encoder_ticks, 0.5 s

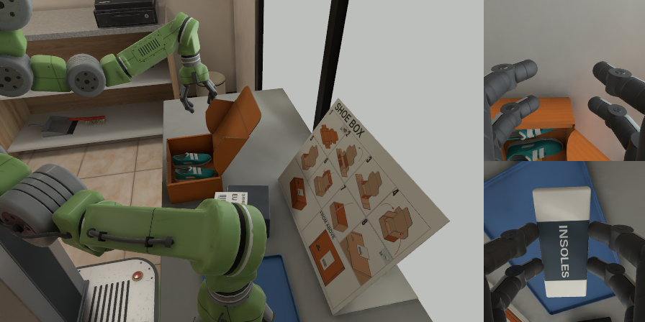R joints 33 2 68 38 128 137 -58, 485 -456 122, 0 0 -100, -89 45 0, 40, tips 18 -28 146, 18 27 146, -18 28 146, -18 -28 146. L joints 15 -19 82 49 130 136 -65, 499 299 131, 8 0 -100, 100 1 8, 48, tips 18 32 147, 18 -31 147, -18 -31 146, -18 31 147. Torso joints 721. Base. Camera 467 -672 658, 13 76 -63, 98 -19 -2
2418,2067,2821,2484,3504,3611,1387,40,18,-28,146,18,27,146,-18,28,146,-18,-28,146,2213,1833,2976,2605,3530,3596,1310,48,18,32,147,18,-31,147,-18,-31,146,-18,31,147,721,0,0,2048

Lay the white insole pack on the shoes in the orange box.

2266,1826,2974,2609,3443,3694,1384,25,18,-20,144,18,16,143,-18,15,143,-18,-15,143,2213,1833,2975,2605,3531,3596,1310,48,18,31,147,18,-31,147,-18,-32,146,-18,32,147,721,0,0,2048
